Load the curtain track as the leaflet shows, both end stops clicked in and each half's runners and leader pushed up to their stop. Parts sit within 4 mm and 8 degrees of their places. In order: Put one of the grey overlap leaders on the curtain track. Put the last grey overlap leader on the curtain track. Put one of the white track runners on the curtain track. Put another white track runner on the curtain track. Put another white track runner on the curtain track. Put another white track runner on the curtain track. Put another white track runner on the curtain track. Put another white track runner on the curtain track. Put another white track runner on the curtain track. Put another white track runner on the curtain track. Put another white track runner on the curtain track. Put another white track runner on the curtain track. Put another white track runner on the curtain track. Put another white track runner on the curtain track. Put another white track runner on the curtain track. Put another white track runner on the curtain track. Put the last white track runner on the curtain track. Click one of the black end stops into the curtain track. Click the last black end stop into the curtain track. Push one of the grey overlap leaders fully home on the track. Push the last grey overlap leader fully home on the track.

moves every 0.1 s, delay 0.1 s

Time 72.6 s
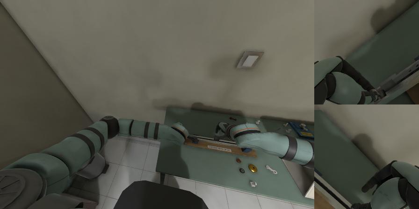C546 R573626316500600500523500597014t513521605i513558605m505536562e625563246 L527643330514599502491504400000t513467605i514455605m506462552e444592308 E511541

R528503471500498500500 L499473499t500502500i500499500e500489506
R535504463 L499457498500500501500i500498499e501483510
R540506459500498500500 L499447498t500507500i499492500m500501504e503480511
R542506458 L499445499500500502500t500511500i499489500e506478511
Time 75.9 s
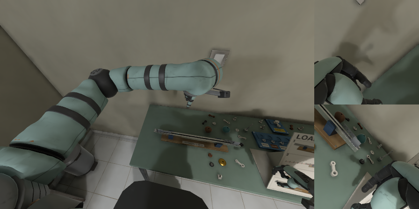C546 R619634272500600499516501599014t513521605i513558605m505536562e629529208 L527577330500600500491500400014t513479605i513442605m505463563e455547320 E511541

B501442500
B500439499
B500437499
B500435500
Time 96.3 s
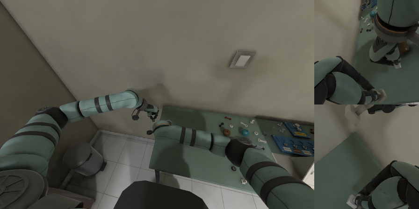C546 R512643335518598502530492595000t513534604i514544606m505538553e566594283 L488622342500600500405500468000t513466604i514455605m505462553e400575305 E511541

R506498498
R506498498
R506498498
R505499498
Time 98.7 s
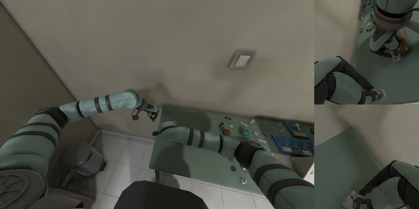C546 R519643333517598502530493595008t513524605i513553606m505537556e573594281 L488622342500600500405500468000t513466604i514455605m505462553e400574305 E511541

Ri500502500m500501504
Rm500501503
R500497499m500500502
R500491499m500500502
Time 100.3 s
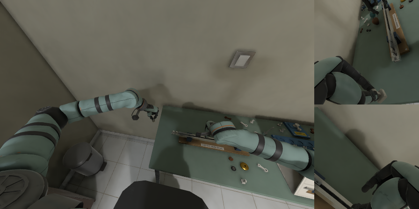C546 R562627321502600501530498595014t513521605i513558605m506537562e616578256 L488622342500600500405500468000t513466604i514455605m505462553e399574305 E511541

R520496493
R508497497
hold
hold
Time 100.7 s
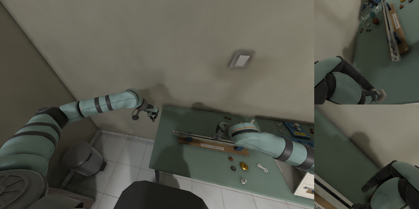C546 R572626318500600500530500595014t513521605i513558605m506537562e623572247 L488622342500600500405500468000t513466604i514455605m505462553e399575306 E511541

R500499499
R500498498
R502494496500497500500 L503499498500497500500
R504488492500493500500 L508501496500493499500
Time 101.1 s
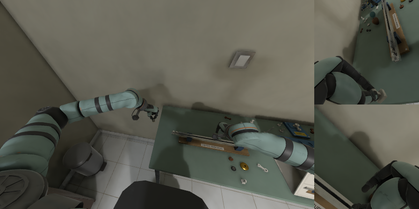C546 R573625317500600500528500596014t513521605i513558605m506537562e623571246 L489622342500600500406500466000t513466604i514455605m505462553e400575306 E511541

R508478485500486500500 L516503493500486498500
R511469479500479500500 L524504491501480498500
R514465474500473500500 L530506488501475498500e525525503
R516466471500470501500 L533507487500472497500
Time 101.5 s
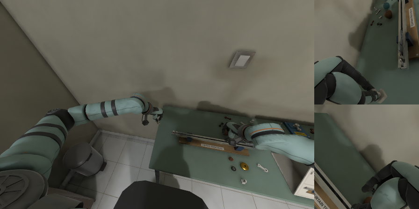C546 R577614309500600500499500600014t513521605i513558605m506537562e629555233 L499625339503600501419502441000t513466604i514455605m505462553e407581307 E511541

R516474470500468501500 L532507489500470496500
R516484470500468500500 L527508490500470496500
R516497470500468500500 L518513492500470496500
R516510471499469501500 L510518495499470496500
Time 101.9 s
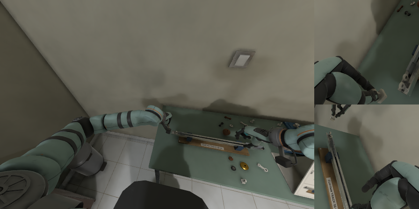C546 R583607298500600500458500591014t513521605i513558605m506537562e629538220 L510628335507600502448505415000t513466604i514455605m505462553e418591307 E511541

R517525472500469501500 L504526498499473496500
R517538472500469500500 L501531499499477497500
R517549471500469500500 L499526499499483498500
R516554470500468500500 L498517499500490499500
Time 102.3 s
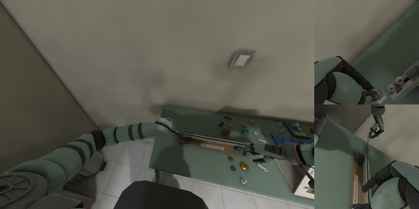C546 R592624284499600500418500557014t513521605i513558605m506537562e629538215 L512641335512599504486505401000t513466604i514455605m505462553e429605298 E511541

R514551473500471500500 L498508499500496500500
R511543477500476499500 L499501499500499500500
R507530483500483499500
R504517490500489499500
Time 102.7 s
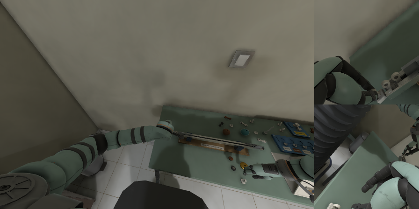C546 R597643274499600500403499525014t513521605i513558605m506537562e630552217 L512643335512599504490505401000t513466604i514455605m505462553e430606297 E511541

R501507495
hold
hold
L499499499
hold
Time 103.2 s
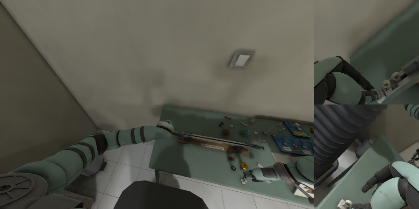C546 R598645273500600500402500521014t513521605i513558605m506537562e630553217 L512643335512599504490505401000t513466604i514455605m505462553e430606297 E511541

hold
L498498500
R498498500 L497499500
hold
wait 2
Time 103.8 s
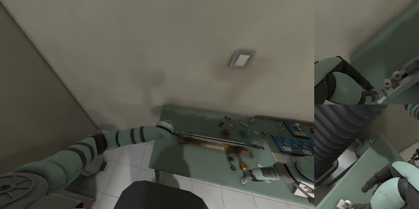C546 R598645273500600500402500521014t513521605i513558605m506537562e630553218 L511643335512599504490505401000t513466604i514455605m505462553e430606297 E511541

R499506499t500506500i500495500 L500498499501503499500
R500513499501501500500e500508504 L500498499501505498500
R500515500t500506500i500495500 L501498499
R500513500t500506500i500495500 L502498499
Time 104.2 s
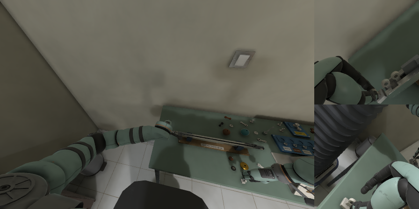C546 R598649273499600500402499522007t513525605i513554605m506537562e630555218 L512643335513599504486506401000t513466604i514455605m505462553e428606297 E511541

R500510499t500505500i500495500 L504498498
R499506499t500505500i501495500 L505499498
R499502499t500506500i501494500
Rt500506500i501494500 L500498499
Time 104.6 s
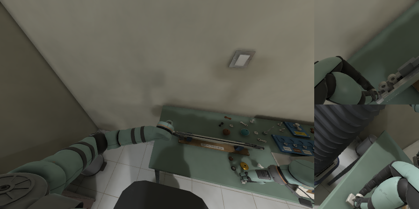C546 R598654273499600500402499522000t513531605i513548606m506537562e630559219 L514643334513599504486506401000t513466604i514455605m505462553e430606297 E511541

L499498499
Rt501505498i501495498m500500499
Rt501509496i501491496m500500497
hold
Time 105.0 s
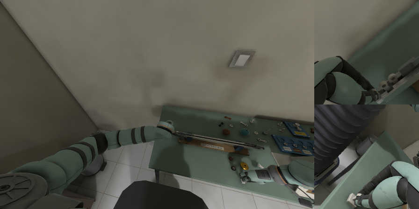C546 R598654273500600500402500522000t513534605i514545606m506537561e630559219 L514643334513599504486506401000t513466604i514455605m505462553e430606297 E511541

Rt501510497i502491497m500500497
Rm500500497 L501498499500501500500
Ri501491497 L502498499t500492497
L504499498e504497503
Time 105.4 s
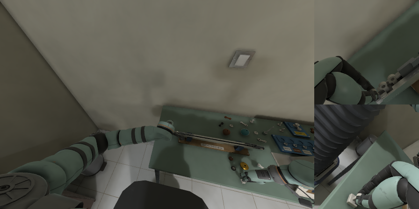C546 R598654273500600500402499522000t513535605i515545606m506537558e630559219 L515643334513599504485506401000t513466604i514455605m505462553e431606297 E511541

Rm500500497 L506499498
L506498498
L504498498
Rm500500498
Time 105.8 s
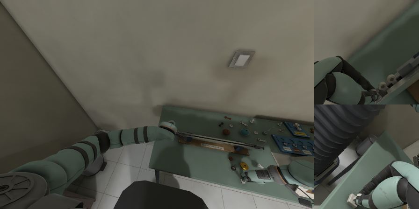C546 R598654273500600500402499522000t512534605i514545606m506537555e630560219 L517643334513599504485506401000t513466604i514455605m505462553e433605298 E511541

hold
hold
R499492499 Lt501496499i501504499
R499483499 L499497499t500499500i500501500
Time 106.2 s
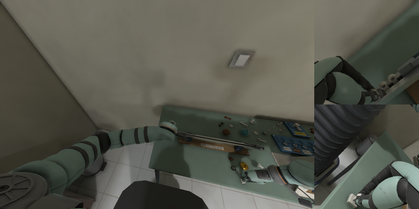C546 R598654273500600500402499522000t512534605i514545606m506537554e630559219 L517643334513599504485506401000t513466604i514455605m505462553e433605298 E511541

R499469500500502499500 L499490499t500501500i500499500
R498455500500505499500 L498483500t500501500i500499500
R494444502500509499500 L491479500t500502499i500498499
R489437506500512499500 L482479501t500506500i499494500m500501502
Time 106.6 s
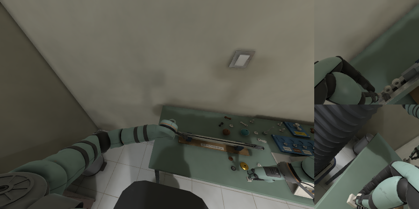C546 R597635274501600501404501529000t512534605i514545606m506537553e629543215 L516637334513599504485506401000t512467604i514454605m505462553e432605298 E511541

R480434512500515499500 L468484504500500501500t500511500i499489500m500500504e473492503
R472434518500517499500 L453490507500500502500m500501507
R465435524501518499500 L441493509499500503500
R460434527501518499500 L434493510499500503500m500499503
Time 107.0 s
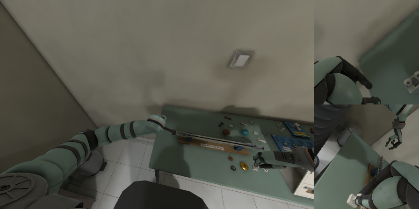C546 R587607281504600500414504551000t512534605i514545606m506537553e625527211 L497633337511599504485505401011t512477604i513444605m505463559e415601298 E511541

R458434528501518499500 L432492510499500503500i500499500m500500502e441475489
R458436528502519499500 L432492509499500503500m500500502e442469486
R459441529502519499500 L432493509499500503500t500501500e446466481
R460449529502519499500e508531561 L432493510499500504500m500500502
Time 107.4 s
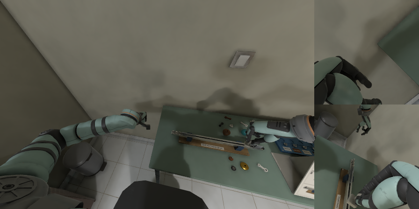C546 R572583292507600500429505570000t512534605i514545606m506537553e627528215 L471630341508600503484504401013t512478604i513443605m505463561e396592293 E511541

R460463530502519499500 L432492511499500504500
R458477529503518498500 L432492510499500503500
R457495527503518498500 L439493509499500502500
R458511527503518499500 L448494507499500502500
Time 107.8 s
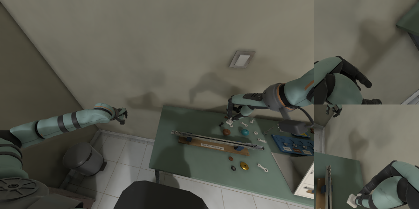C546 R554570305510599500451505587000t512534605i514545606m506537553e626538244 L442627345503600501484502401013t512479604i513442605m505463562e376575282 E511541

R460529527503518499500 L463495504499499502500
R461544527503519499500 L478496502
R461557527503519499500e456533554 L491498501500500501500
R460565527503518498500e449542548
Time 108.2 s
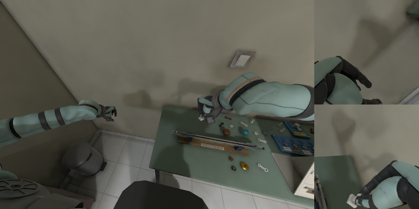C546 R535588319513599500481502598000t512534605i514545606m506537553e607546278 L427626347501600500484500401013t512479604i513442605m505463562e370563275 E511541

R460568526503518498500
R461568525504518499500 L500498498
R464568522504518499500 L500498498
R470567518504517499500
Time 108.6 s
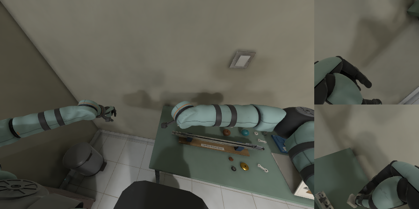C546 R518618331516599500509498600000t512534605i514545606m506537553e582565291 L427626347501600500484500401013t512479604i513442605m505463562e370563275 E511541

R480561512504515499500
R489553506503514499500t502510496m500501499
R496538502502510500500
R500524499502506500500
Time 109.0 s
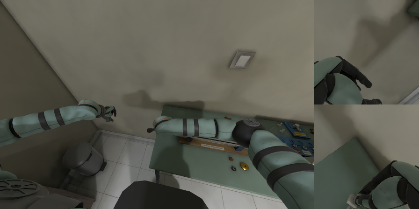C546 R512639335519598501527494596000t513535605i514545606m506538553e569577291 L428626347501600500484500401013t512479604i513442605m505463562e370563275 E511541

R501512498
hold
hold
R501499498
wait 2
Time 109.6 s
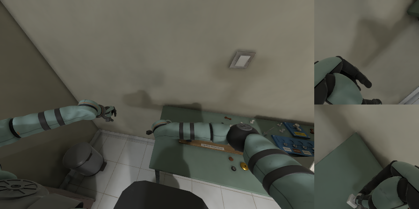C546 R511643335519598502530493595000t513535604i514545606m506538553e565581290 L428626347501600500484500401013t512479604i513442605m505463562e370563275 E511541

R502499498 L502498498
hold
hold
hold
R503499498502500500500
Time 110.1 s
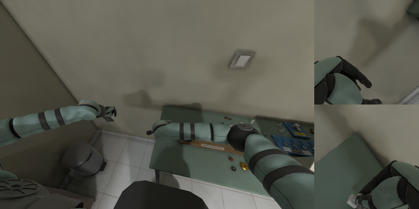C546 R512644335519598502530493595000t513535604i514545606m506538553e566582290 L428626347501600500484500401013t512479604i513442605m505463562e370563275 E511541

R505498497503500500500
R506498496
R506499497
R506499498
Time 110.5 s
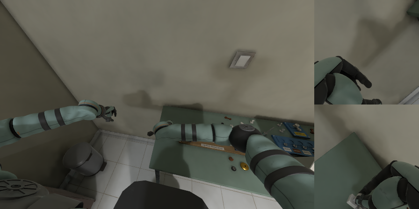C546 R514644334519598504530490595000t513535604i514545606m506538553e568582290 L428626347501600500484500401013t512479604i513442605m505463562e370563275 E511541

R506498498 L501498499
hold
R502499499
hold
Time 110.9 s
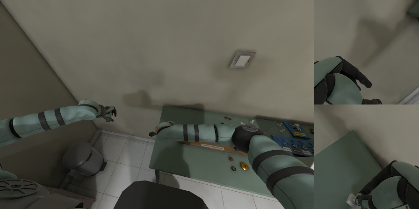C546 R515644334519598504530490595000t513535604i514545606m506538553e569582289 L428626347501600500484500401013t512479604i513442605m505463562e370563275 E511541

hold
R502498498501500500500
R504498498
R507498498
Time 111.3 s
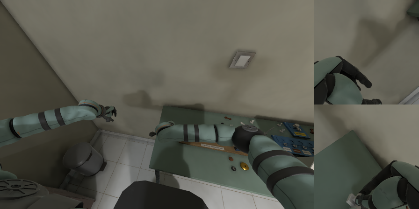C546 R516644334519598505530490595000t513535604i514545606m506538553e570582289 L428626347501600500484500401013t512479604i513442605m505463562e370563275 E511541

R508498497e506496501
R507498497
R505498498
hold
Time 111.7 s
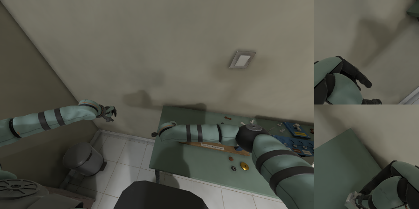C546 R518643333519598505530490595000t513535604i514545606m506538553e572581289 L428626347501600500484500401013t512479604i513442605m505463562e370563275 E511541

hold
hold
R501498499t501505499i501495499 L503493498
R501496499t501500500i500499500 L506485497
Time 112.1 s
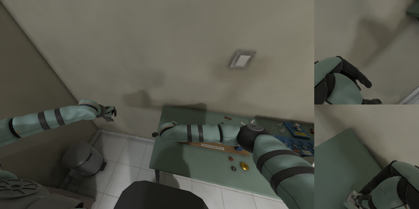C546 R519643333519598505530490595000t513535604i514545606m506538553e573581289 L428626347501600500484500401013t512479604i513442605m505463562e370563275 E511541

R501487499t500499500i500501500 L511472495
R502476499t500499499i500501499 L516461494
R506465497t500499499i500502499 L519452492
R512458495500500501500t500494500i499509500m500499504 L521446492
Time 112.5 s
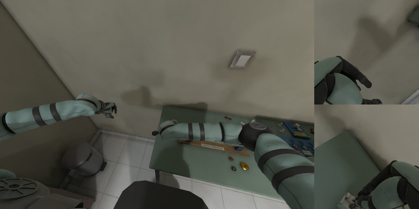C546 R519636333519598505530490595000t513533605i514544606m506538553e576576290 L433613345501600500484501401013t512479604i513442605m505463562e371556277 E511541

R524458491499500502500t500489500i499514500m500500505e529474499 L523443492
R535460489499500503500t500490500m500500505 L523444492
R544460487499500503500m500500504 L521449492499500501500
R549460484499500503500 L517456493
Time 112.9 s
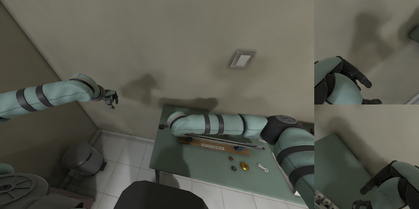C546 R531618329515599504530491595011t513523604i513556606m506538558e592565286 L443589342500600500484501401013t512479604i513442605m505463562e374547283 E511541

R551461483499500504500 L512469495
R551461483498501504500m500500502 L507481496
R551461483498501504500 L503490497
R551461484498500504500
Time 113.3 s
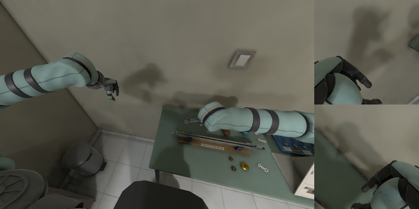C546 R549603323510599503530494595014t513521604i513558606m506537560e609555275 L446577340500600500484500401013t512479604i513442605m505463562e375544286 E511541

R551461484498500504500m499500501
R550461484499500504500
R545465485499500503500m500500501
R539469487499501502500
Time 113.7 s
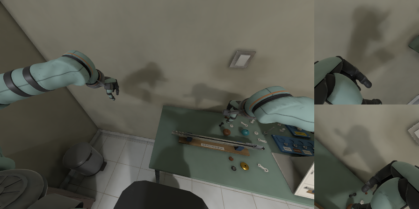C546 R571587317503600501530498595014t513521604i513558606m505537561e624542250 L447577340500600500484500401013t512479604i513442605m505463562e376544286 E511541

R527478491499501502500
R516487495
R507494498
R502497499
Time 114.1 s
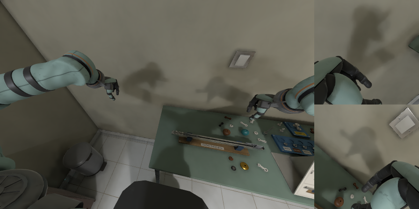C546 R583577313500600500531500595014t513521604i513558606m506537562e627535236 L447577341500600500484500401013t512479604i513442605m505463562e376544287 E511541

hold
hold
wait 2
R499499499
L499499499
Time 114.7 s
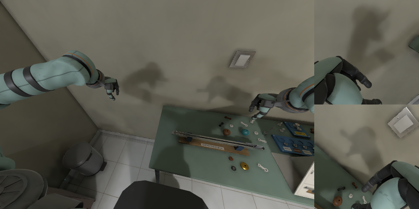C546 R584577313500600500531500595014t513521604i513558606m506537562e627535235 L447577341500600500484500401013t512479604i513442605m505463562e376544287 E511541

R499499499
hold
hold
hold
B500499500
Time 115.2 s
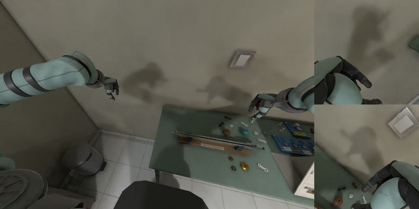C546 R584577313500600500531500595014t513521604i513558606m506537562e627535235 L447577340500600500484500401013t512479604i513442605m505463562e375544286 E511541

B500496500
B500491500
B500485500
B500480500
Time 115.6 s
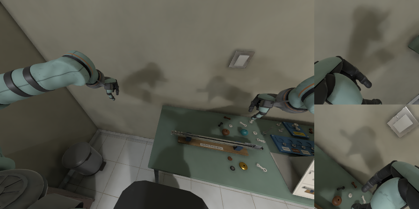C546 R584577313501600500531500595014t513521604i513558606m506537562e628535235 L447577340500600500484500401013t512479604i513442605m505463562e376544286 E511541

B500476500
B500471500
B500466501
B500462501
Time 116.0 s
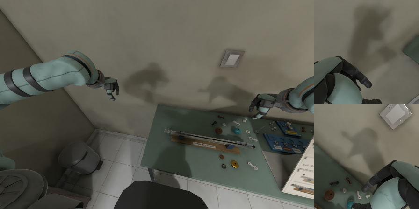C546 R584577313500600500531500595014t513521604i513558606m506537562e626535235 L447577340500600500484500401013t512479604i513442605m505463562e374544287 E511541

B500459500
B500454500
B500450500
B500447501
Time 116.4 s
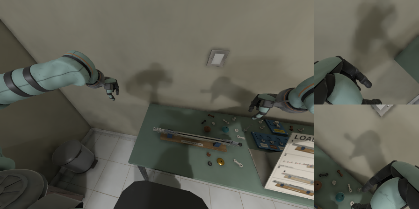C546 R584577313500600500531500595014t513521604i513558606m506537562e628535235 L447577340500600500484500401013t512479604i513442605m505463562e376544286 E511541

B500443501
B500440500
B499438500
B499435501
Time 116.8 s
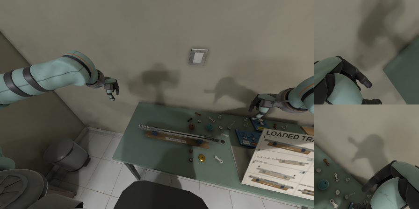C546 R584577313500600500531500595014t513521604i513558606m506537562e628535235 L447577340500600500484500401013t512479604i513442605m505463562e376544286 E511541

B500432501
B500430500
B500429500
B500428501
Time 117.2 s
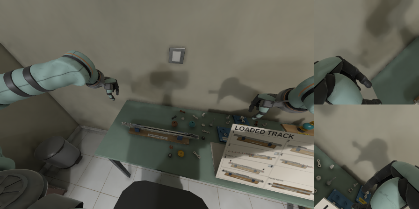C546 R584577313500600500531500595014t513521604i513558606m506537562e628535235 L447577341500600500484500401013t512479604i513442605m505463562e376544287 E511541

B500427501
B500426500
B500426500
B500426501
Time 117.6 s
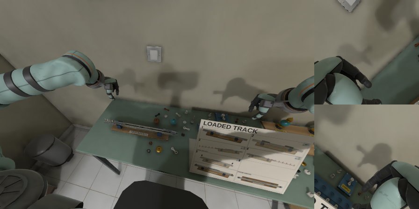C546 R584577313500600500531500595014t513521604i513558606m506537562e624535236 L447577340500600500484500401013t512479604i513442605m505463562e372544287 E511541

B500427501
B500427501
B500429500
B500430500
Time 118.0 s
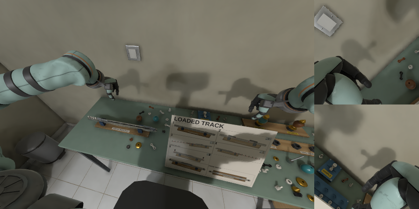C546 R584577313500600500531500595014t513521604i513558606m506537562e623535236 L447577341500600500484500401013t512479604i513442605m505463562e371544287 E511541

B500431501
B500433501
B499436500
B499439500
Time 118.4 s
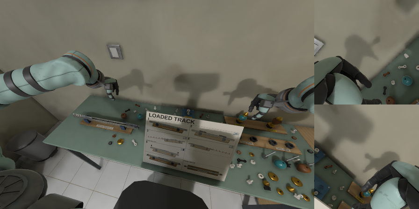C546 R584577313500600500531500595014t513521604i513558606m506537562e627535235 L446577340500600500484500401013t512479604i513442605m505463562e375544286 E511541

B500441501
B500445501
B500448500
B500452500
